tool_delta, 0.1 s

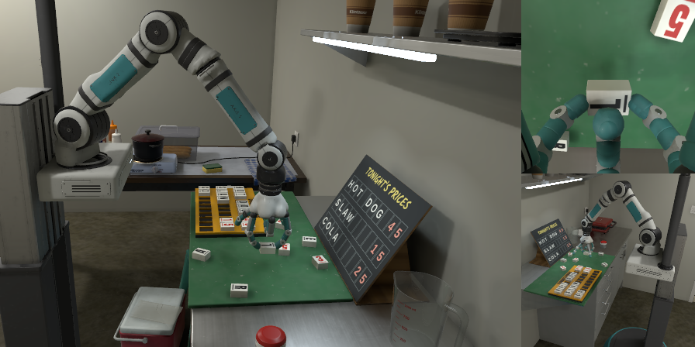R 46 572 1097, 0 100 0, 71 0 -70, 96, tips 0 -119 127, 112 -36 129, 17 23 148, 13 -17 93, -26 -9 147. Base. Camera 653, 2 32 95, 100 -5 0

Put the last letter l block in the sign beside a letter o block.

R508479500500500483485t500501500i500500500m491493495r500501500l510507495 B500500500
